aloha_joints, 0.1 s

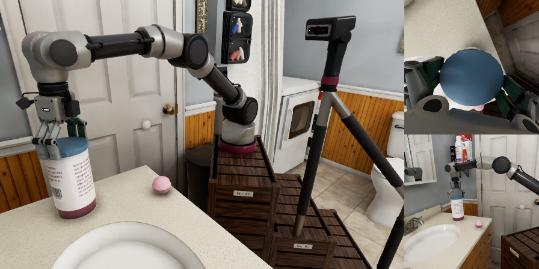R joints -52 47 48 0 84 52, 758 449 195, 1 1 -100, 0 -100 -1, 110. Camera 356 990 477, 7 -92 -38, -100 -8 3
[-0.911, 0.827, 0.835, 0.003, 1.465, 0.909, 0.98]

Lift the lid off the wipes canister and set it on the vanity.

[-0.909, 0.821, 0.842, 0.007, 1.459, 0.908, 0.90]
